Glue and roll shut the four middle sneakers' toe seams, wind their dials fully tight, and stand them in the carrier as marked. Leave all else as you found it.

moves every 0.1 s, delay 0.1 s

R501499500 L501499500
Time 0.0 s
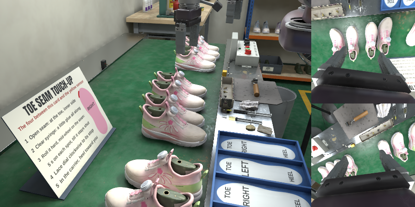C527 R580551544500600500450500413094e626442543 L527564478500600500451500413094e570451469

R501497500 L501496500
R501490500e500491500 L501490500e500491500
R502483500e499483500 L502483500e499484500
R502482500e498481500 L502481500e498481501
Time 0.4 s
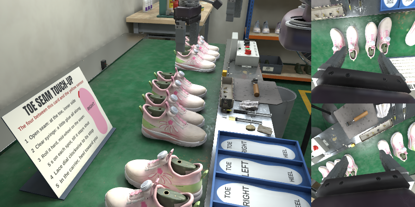C527 R580547544500600500450500413094e627438543 L527560478500600500451500413094e570447469

R502487500e498487500 L502487500e499487501
L501494501
hold
hold
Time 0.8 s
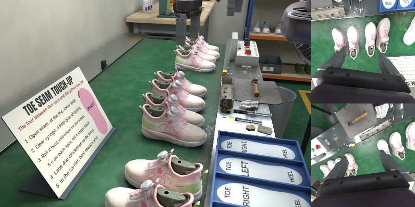C527 R580544544500600500450500413094e626435543 L527557478500600500451500413094e569444469

hold
hold
B499502502
B494509512
B486521528
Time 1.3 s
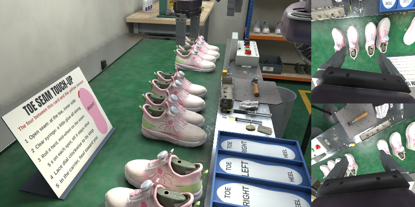C527 R580544543500600500451500413094e626435541 L527556477500600500451500413094e570444466

B478533545
B471542557
B467547563
B467548564
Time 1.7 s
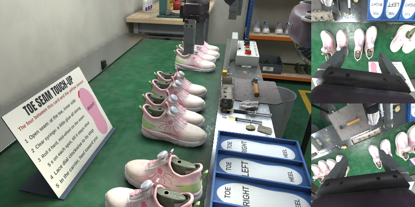C527 R575544515500600500463500407094e621435517 L532557442500600500464500407094e578444434

B470543559
B476535548
B484523532
B493510514
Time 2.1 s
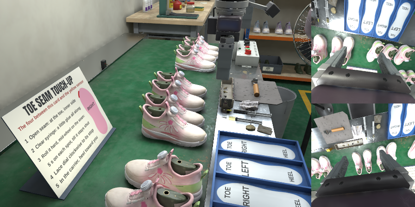C527 R575544481500600500478500402094e620435494 L545557403500600501479501402094e588444407

hold
hold
hold
hold
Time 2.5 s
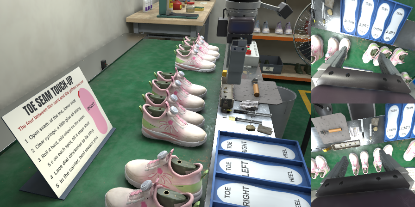C527 R575544481500600499480499402094e620435494 L545556402500600500480500402094e589444406

hold
hold
hold
R500500503
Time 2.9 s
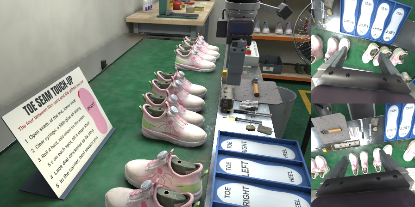C527 R575544479500600500480500402094e620435493 L546557401500600501480501402094e589444406

hold
hold
R503503498500494499460 L499501495498501501460
R504507497500485498460 L496504489496502503460
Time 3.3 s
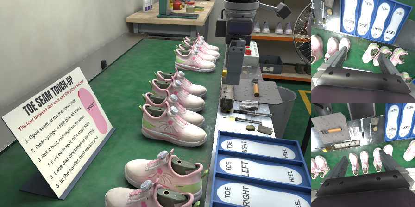C527 R575544480500600500480500402092e619435493 L545557401500600500480500402093e588444406

R505513495500474496460 L491508482494504505460
R506519493501465494476 L488511477492506507460
R507523492502458493500 L485512475492508509460
R507524493502456493500 L484512476492509509500
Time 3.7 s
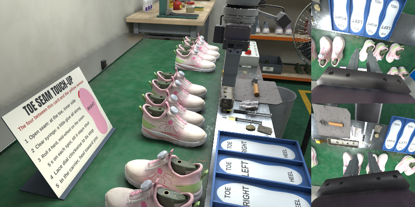C527 R577551478507600503522501403030e612440489 L541561393492599491473490404000e586447403

R508524493503455493500 L485512481494510509500
R507524493505454494500 L485512486496511510500
R506524494506454495500 L486511492498512509500
R505524494506455496500 L488511496499512508500
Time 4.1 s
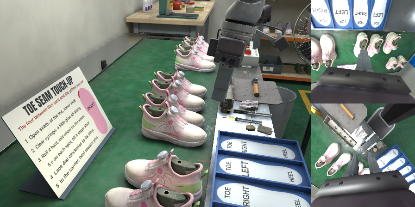C527 R579562474511598515578501438030e606448480 L534567386478597487461479410000e583451400

R503524494507455497500 L489511501501512508500
R503524494507455499500 L491511505503513508500
R503524493507455500500 L495512508505513506500
R503523492507455501500 L498513513507514505500
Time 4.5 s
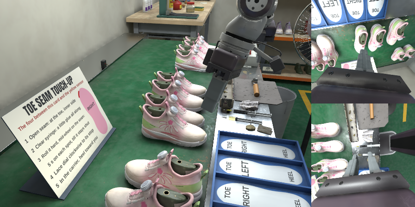C527 R580573471500595530600500500030e605456469 L529572386466594495448477418000e577454396

R501523491507455503500 L502513518509514504500
R502523490507455504500 L506512520510513504500
R502523490506454505500 L511511523512513502500
R502524489504455506500 L515510525513514500500
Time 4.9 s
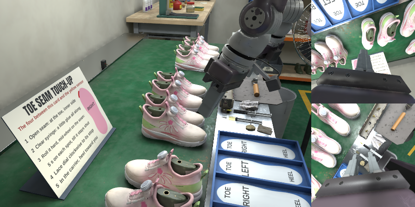C527 R581583467475591533579499562030e609465460 L530577393462591514434484427000e573459391

R501525489503461506500e510527492 L520509528514514499500
R501526491502468505500 L524508528515514498500
R500528494500479504500 L528506528516514496500
R499530497499489502500 L532504528516513494500
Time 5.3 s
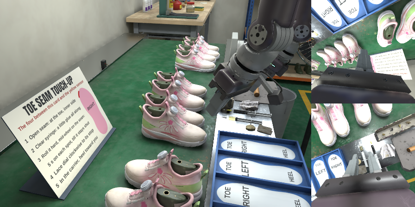C527 R581595463455587519536499593030e611477457 L538581405470587540420500440000e571464387

R498532500499496501500 L535502526516512493500
R497533502 L534500524515512493500
R497531502 L527498517512509494500
R498528503 L520498512508506496500
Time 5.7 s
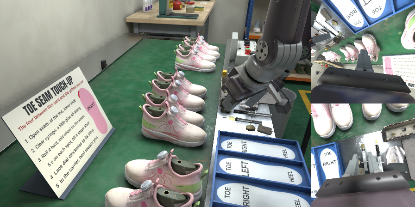C527 R579609463453587516530499596030e608491456 L552582415486578561412519456000e570468383

R498521502 L511499506504503498500
R499514502
R501506501 L501499501
hold
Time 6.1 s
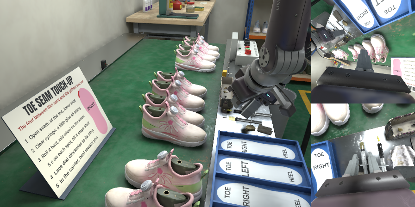C527 R578617463453587515530500595030e607498456 L555582417491575566411524460000e570469382

R501499501
hold
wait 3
R502499501 L502498502
hold
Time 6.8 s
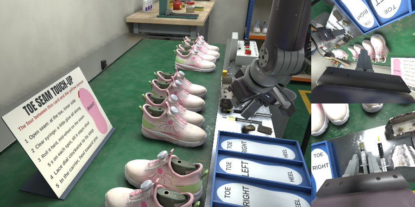C527 R578617463453587515530500595030e607498456 L555581417491575566411524460000e570469382

hold
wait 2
R501500500
R502500500
R502501500
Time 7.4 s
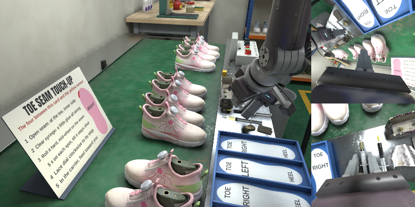C527 R579617463453587515530500595030e607498456 L555581417491575566411524460000e570469382

R502501500500501500500
hold
R501501500
R501504500
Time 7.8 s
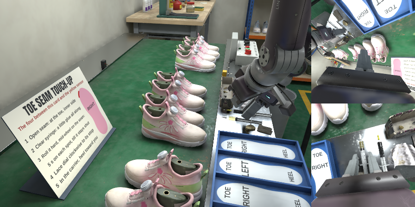C527 R579618463453587516531500595030e608499455 L555581417491575566411524460000e570469382

R501505500
R501505500
R502505501
R501505501
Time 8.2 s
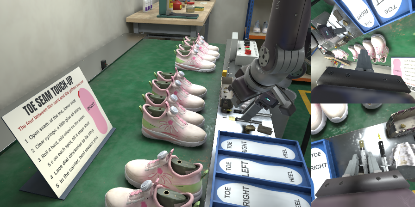C527 R579620463453587516531500595030e608501455 L555581417491575566411524460000e570469382

R501505501
R501505501
R501505501
R501505500
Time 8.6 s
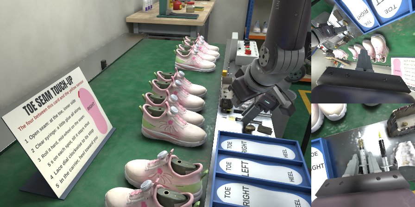C527 R579623463453587516531500595030e607504455 L555581417491575566411524460000e570469382

R501505500
R501499501
hold
hold
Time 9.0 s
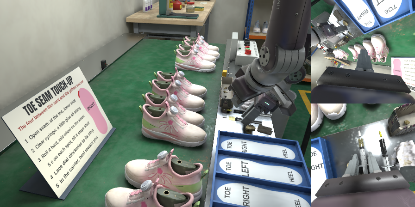C527 R579623463453587515531500595030e607504455 L555581417491575566411524460000e570469382

hold
hold
hold
hold
R501498500500500500470
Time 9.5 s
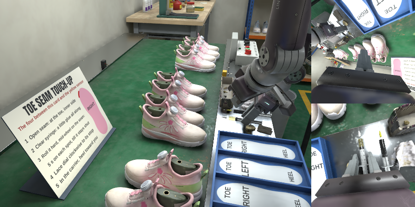C527 R579624463453587516531500595030e607504455 L555581417491575566411524460000e570469382

hold
hold
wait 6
R501497501
R501493501
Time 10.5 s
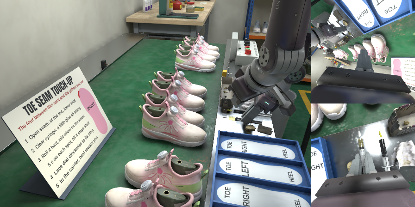C527 R579623462453587516531500595016e608504455 L555581417491575566411524460000e570469382

R501484501
R501477501
R501474501
R501476501
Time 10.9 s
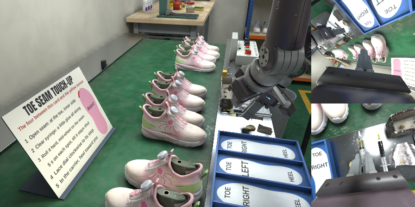C527 R579616463453587515531500595016e608495456 L555581417491575566411524460000e570469382

R500484501
hold
hold
hold
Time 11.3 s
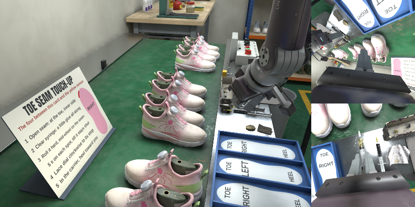C527 R579611463453587516531500595016e608491456 L555581417491575566411524460000e570469382

hold
Re506501504 Le500499500
Re511501510 Le500500499
Re513502513 Le500501498
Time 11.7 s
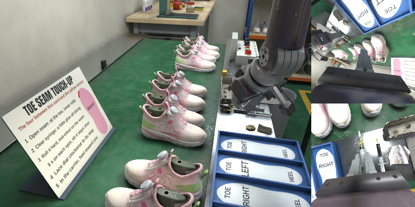C527 R579611463453587516531500595016e611492458 L555581417491575566411524460000e570469382

Re514502514 Le500501498
Re514503514 Le500500499
Re514504514 Le500500499
R500499503e509503510
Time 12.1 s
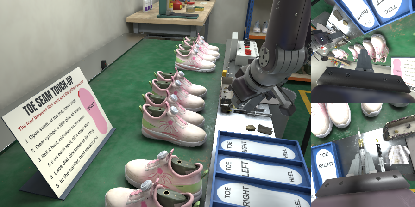C527 R579611463453587516531500595016e616493464 L555581417491575566411524460000e569469382

R497497510503502500500e500500506
R494495521506504499500
R491492533509507497500 L502499503
R490491544512509495500 L503499507
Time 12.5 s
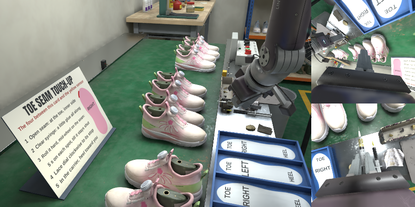C527 R576609471456586525536492593016e613492467 L555581417490575566411524460000e569469382

R493490549513511493500 L506499515
R499490549512511491500 L510499524
R504490546509511489500 L513498533
R508491542507512487500 L516498538
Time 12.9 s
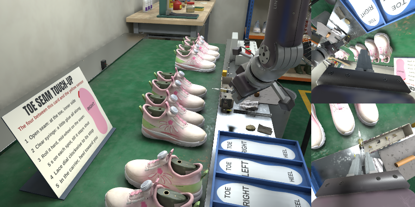C527 R575605490472586543547473584016e602488473 L559581426490575566411524460000e568468389

R511492538504512485500 L516498539
R513493534501511485500 L516498539501500500500
R514494528498510485500 L516498539
R515495523496510485500 L516498539
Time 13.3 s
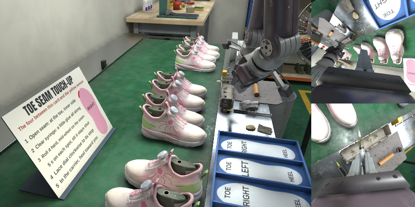C527 R579603505499588547553461575016e592484482 L565581442490575566411524460000e565468403

R514495518493510486500 L515498539
R512495514489509488500 L516498540
R509496510487508491500 L516498540
R505496507485508493500 L516498540
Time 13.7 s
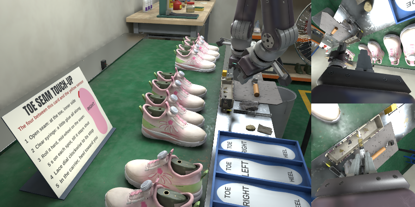C527 R584601511520592533555462574016e586480494 L571581459490575565411523460000e566468422

R501495505484507495500 L516498539501500500500
R496494504482507498500 L515498539
R492493503482506501500 L515498539
R487492504482506504500 L516498540
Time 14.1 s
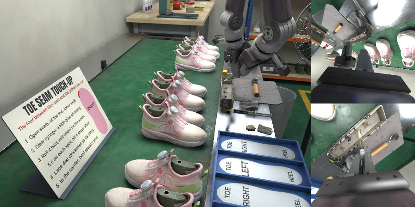C527 R582599512526596507562478576016e584476508 L577581475490575565411523460000e573468442

R482491506483505508500 L516498539
R481492507485504509500 L515498535
R485496507490503508500 L511498528
R487500505494502506500e509505512 L509498522e508499511
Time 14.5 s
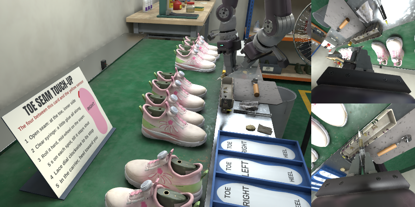C527 R575596516515598485567501574016e586473520 L582580490490575565411523460000e583468456

R489502503496501504500 L508499519
R492507502497501503500 L507503520501500500500
R493515502498501502500 L504507523
R494518501 L502513522
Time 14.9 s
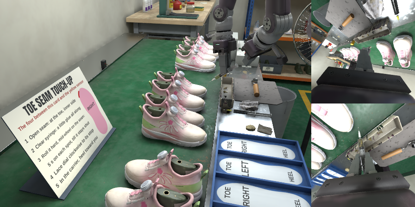C527 R570600517510597480568508573016e590480522 L585582499490575566411524460000e588469463

R495516501500500501500 L498517518
R497511500 L496519515
R499505499 L495519512
R501501499 L496515510
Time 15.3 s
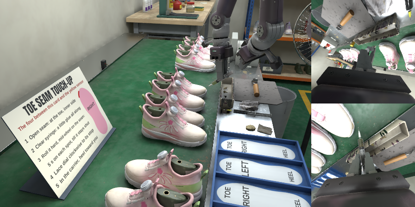C527 R569605518510597480568508573016e590485522 L583590506491575566411524460000e588477468

L498510507
L499505503
hold
hold
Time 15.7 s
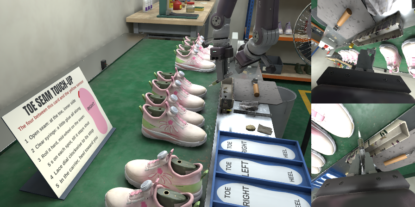C527 R569605518510597480568508573016e590485522 L582593508491575566411524460000e588480470

Re507504498 Le499500501
hold
R500499499 L500500499
R496500499 L497502499
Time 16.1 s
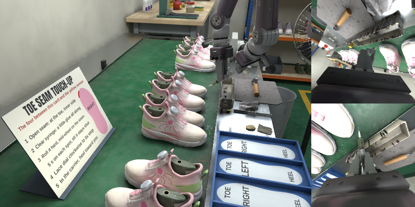C527 R569605518510597480568508572016e592486521 L582593508491575566411524460000e588481470

R490501499 L493504499
R487502499 L490504498
R488502498 L490504497
R493501496 L493502495
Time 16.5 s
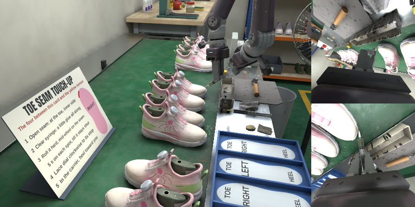C527 R564607517510597480568508573016e590489521 L578595508491575566411524460000e585483468

R496499496 L497500495
hold
hold
hold
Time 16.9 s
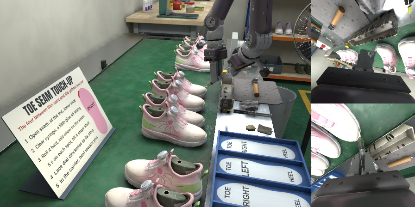C527 R563607517510597480569508572016e589489520 L577596507491575566411524460000e584483467

hold
hold
L500499498
L500499497
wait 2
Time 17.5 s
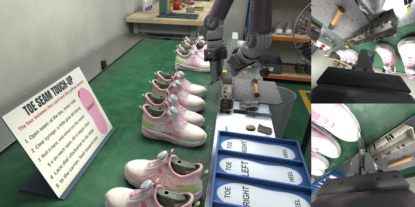C527 R563607517510597480569508572016e589489520 L577596507491575566411524460000e583483467

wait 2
L500500500
L499501500
L499501500
L499501500
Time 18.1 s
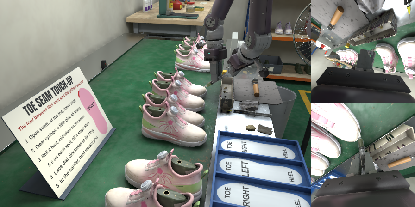C527 R563607517510597480569508572016e589489520 L577596507491575566411524460000e583483467

L500501500
L500501500
L499501500
L499501501
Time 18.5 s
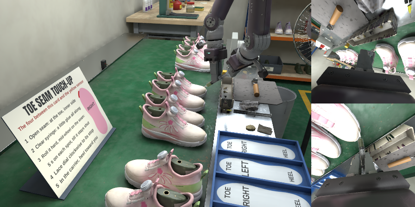C527 R563607517510597480569508572016e589489520 L576597508491575566411524460000e583484467

L499501501
L499501500
L499501500
L499501500
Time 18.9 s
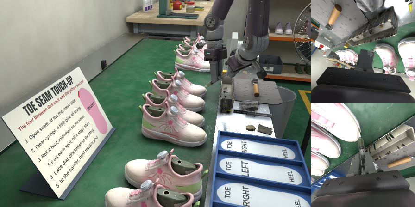C527 R563607517510597480569508572016e589489520 L575598508491575566411524460000e583485467

L500501500
R501499499500500500500 L501499499
hold
hold
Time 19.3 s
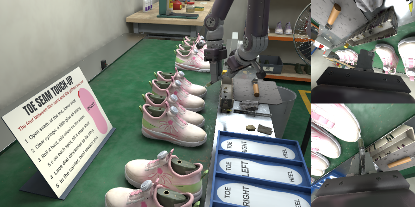C527 R563607517510598480569508572016e589489520 L575598508491575566411524460000e583485468

hold
hold
hold
L500500499
L500501500
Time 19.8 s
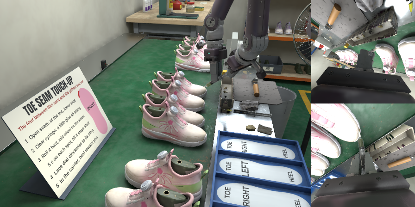C527 R563607517510598480569508572016e589489520 L575598508491575566411524460000e583485467

L500501500
hold
hold
L500500500
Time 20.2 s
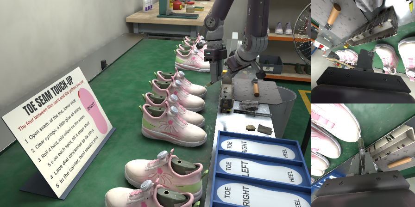C527 R563607517510598480569508572016e589489520 L575598509491575566411524460000e583486468

L499501500
R502498498 L500501500
R503498496 L501500498
R504497496 L502500498
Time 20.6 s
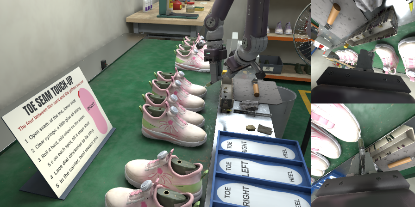C527 R563607517509598481569508572016e589489520 L575599509491575566411524461000e582486467

R504497496 L502500498
R504498496 L502500498
R504497495 L502500498
R504497495 L502500498
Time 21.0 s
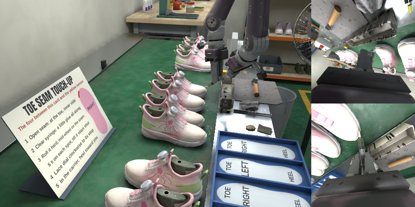C527 R564607516509598481569508572016e590488520 L576598508491575566411524461000e583486467

R503497495 L502500498
R503497495 L501500498
R503497495 L501500498
R503497495 L501500497
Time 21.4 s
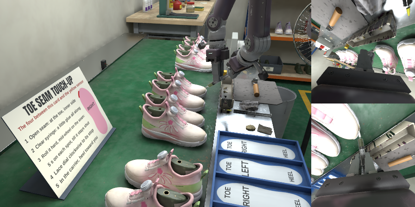C527 R564606515509598481569507572016e590488519 L577598507491575566411524461000e583485467

R503498495 L501500497
R503498495 L501500497
R503497495 L501500497
R503497495 L501500497
